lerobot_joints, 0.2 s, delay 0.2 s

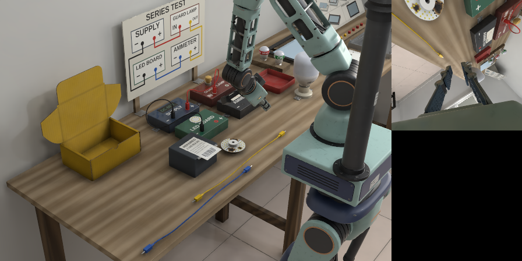R joints -19 35 -13 137 -81 40 13, 382 -160 157, 13 -71 -69, 93 -16 33, 30. Torso joints 437. Base. Camera -503 1221 1090, 55 -64 -54, -76 -65 0
{"j1.pos": -18.9, "j2.pos": 34.8, "j3.pos": -12.5, "j4.pos": 136.9, "j5.pos": -80.8, "j6.pos": 39.9, "j7.pos": 13.4, "grip.pos": 22, "t1.pos": 436.6, "forward.pos": 0.0, "left.pos": 0.0, "turn_left.pos": 0.0}

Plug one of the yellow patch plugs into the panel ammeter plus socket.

{"j1.pos": -18.2, "j2.pos": 47.7, "j3.pos": -12.4, "j4.pos": 135.8, "j5.pos": -85.7, "j6.pos": 39.5, "j7.pos": 9.5, "grip.pos": 22, "t1.pos": 436.6, "forward.pos": 0.0, "left.pos": -0.1, "turn_left.pos": 0.0}
